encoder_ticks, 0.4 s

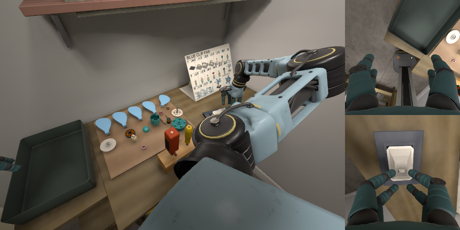R joints 62 128 -99 79 117 -62 -11, 83 -722 908, 5 -2 -100, 69 -72 5, 24, tips 19 -21 130, 19 19 130, -19 17 131, -19 -17 131. L joints 106 18 -92 76 -75 96 -31, 510 46 1081, 0 0 -100, 0 -100 0, 112, tips 19 66 131, 19 -66 131, -19 -66 131, -19 66 131. Torso joints 697. Base. Head -62 45. Camera 90 -75 1399, 33 -62 -71, -88 -47 0
2756,3509,926,2948,3375,1346,1924,24,19,-21,130,19,19,130,-19,17,131,-19,-17,131,3259,2248,998,2912,1190,3145,1693,112,19,66,131,19,-66,131,-19,-66,131,-19,66,131,697,0,0,2048,1343,2559

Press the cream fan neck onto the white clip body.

2691,3538,1031,3165,3311,1360,2049,32,19,-24,131,19,24,131,-19,24,131,-19,-24,131,3259,2248,998,2911,1190,3145,1693,112,19,66,131,19,-66,131,-19,-66,131,-19,66,131,697,0,0,2048,1343,2559
